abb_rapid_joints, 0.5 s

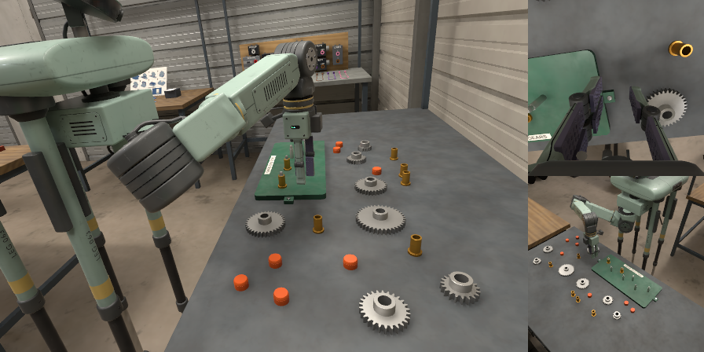R joints 61 107 -65 120 -62 102 -106, 590 24 90, 0 1 -100, -15 -99 -1, 34. Torso joints 567. Base. Camera 639 -640 387, -19 89 -41, 98 16 -11
MoveAbsJ [61.0,106.7,-64.5,119.9,-62.0,102.1,-105.6], vmax, fine, tool0;
g_MoveTo 34.1;
Set_torso [566.6];
Set_base [0.0,0.0,0.0];

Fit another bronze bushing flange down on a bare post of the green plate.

MoveAbsJ [71.8,106.1,-69.0,115.0,-66.1,101.3,-122.9], vmax, fine, tool0;
Set_base [0.1,0.0,0.0];
